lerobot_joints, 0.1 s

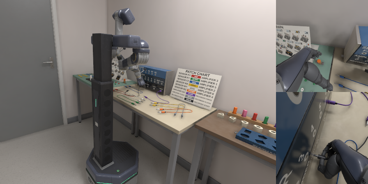R joints -75 71 91 44 -99 -64 145, 507 178 34, 48 41 -77, -6 -86 -50, 1, tips 17 36 106, 18 59 107, 7 45 63, -10 44 55, -22 42 51. L joints 78 52 -38 104 55 -105 36, 423 435 251, 10 -42 -90, -81 -57 18, 96, tips 15 12 123, 21 -106 124, 4 -106 125, -13 -107 122, -28 -104 102. Torso joints 614. Base. Camera -670 -1013 496, 65 70 -30, 74 -67 6
{"right_j1.pos": -74.7, "right_j2.pos": 70.7, "right_j3.pos": 90.9, "right_j4.pos": 44.1, "right_j5.pos": -98.6, "right_j6.pos": -64.4, "right_j7.pos": 145.4, "right_grip.pos": 1, "right_thumb_x.pos": 17.0, "right_thumb_y.pos": 36.3, "right_thumb_z.pos": 105.7, "right_index_x.pos": 18.3, "right_index_y.pos": 58.7, "right_index_z.pos": 107.3, "right_middle_x.pos": 6.6, "right_middle_y.pos": 45.2, "right_middle_z.pos": 62.6, "right_ring_x.pos": -9.9, "right_ring_y.pos": 43.7, "right_ring_z.pos": 55.5, "right_little_x.pos": -21.8, "right_little_y.pos": 42.2, "right_little_z.pos": 50.8, "left_j1.pos": 78.4, "left_j2.pos": 52.4, "left_j3.pos": -37.9, "left_j4.pos": 103.6, "left_j5.pos": 55.2, "left_j6.pos": -104.7, "left_j7.pos": 35.6, "left_grip.pos": 100, "left_thumb_x.pos": 15.1, "left_thumb_y.pos": 12.0, "left_thumb_z.pos": 123.1, "left_index_x.pos": 21.1, "left_index_y.pos": -105.7, "left_index_z.pos": 124.2, "left_middle_x.pos": 4.0, "left_middle_y.pos": -106.2, "left_middle_z.pos": 125.3, "left_ring_x.pos": -12.5, "left_ring_y.pos": -106.9, "left_ring_z.pos": 121.5, "left_little_x.pos": -28.1, "left_little_y.pos": -104.4, "left_little_z.pos": 102.2, "t1.pos": 614.0, "forward.pos": 0.0, "left.pos": 0.0, "turn_left.pos": 0.0}

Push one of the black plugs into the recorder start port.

{"right_j1.pos": -74.1, "right_j2.pos": 70.9, "right_j3.pos": 90.7, "right_j4.pos": 43.5, "right_j5.pos": -98.7, "right_j6.pos": -64.5, "right_j7.pos": 145.4, "right_grip.pos": 0, "right_thumb_x.pos": 21.0, "right_thumb_y.pos": 55.7, "right_thumb_z.pos": 93.1, "right_index_x.pos": 22.7, "right_index_y.pos": 40.0, "right_index_z.pos": 94.5, "right_middle_x.pos": 6.7, "right_middle_y.pos": 45.2, "right_middle_z.pos": 62.7, "right_ring_x.pos": -9.9, "right_ring_y.pos": 43.7, "right_ring_z.pos": 55.1, "right_little_x.pos": -21.3, "right_little_y.pos": 41.3, "right_little_z.pos": 51.0, "left_j1.pos": 78.3, "left_j2.pos": 52.4, "left_j3.pos": -37.9, "left_j4.pos": 103.6, "left_j5.pos": 55.2, "left_j6.pos": -104.7, "left_j7.pos": 35.6, "left_grip.pos": 100, "left_thumb_x.pos": 15.1, "left_thumb_y.pos": 12.0, "left_thumb_z.pos": 123.1, "left_index_x.pos": 21.1, "left_index_y.pos": -105.7, "left_index_z.pos": 124.2, "left_middle_x.pos": 4.0, "left_middle_y.pos": -106.2, "left_middle_z.pos": 125.3, "left_ring_x.pos": -12.5, "left_ring_y.pos": -106.9, "left_ring_z.pos": 121.5, "left_little_x.pos": -28.1, "left_little_y.pos": -104.4, "left_little_z.pos": 102.2, "t1.pos": 614.0, "forward.pos": 0.1, "left.pos": -0.1, "turn_left.pos": 0.0}
